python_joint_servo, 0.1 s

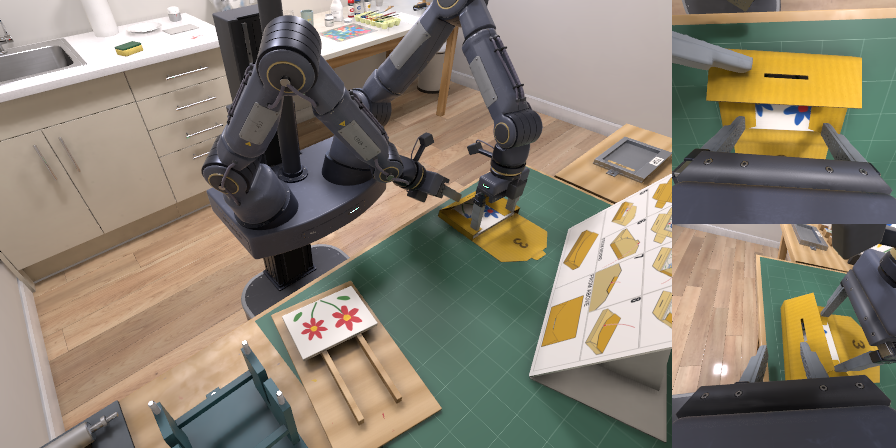R joints -38 48 8 116 -17 -17 143, 360 212 46, 27 75 -61, 95 -8 32, 46. L joints 8 29 7 101 -30 52 11, 470 250 28, 3 0 -100, 11 99 0, 110. Torso joints 415. Base. Camera 798 -456 637, -60 44 -67, 62 79 -4
right.servo_j([-0.662, 0.830, 0.143, 2.030, -0.304, -0.292, 2.492])
right.gripper.move(0.046)
left.servo_j([0.135, 0.507, 0.128, 1.758, -0.531, 0.914, 0.197])
left.gripper.move(0.110)
torso.move(0.415)
base.move(0.000, 0.000, 0.000)

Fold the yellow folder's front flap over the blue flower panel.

right.servo_j([-0.609, 0.875, 0.174, 2.003, -0.333, -0.283, 2.494])
left.servo_j([0.147, 0.517, 0.130, 1.762, -0.522, 0.905, 0.185])
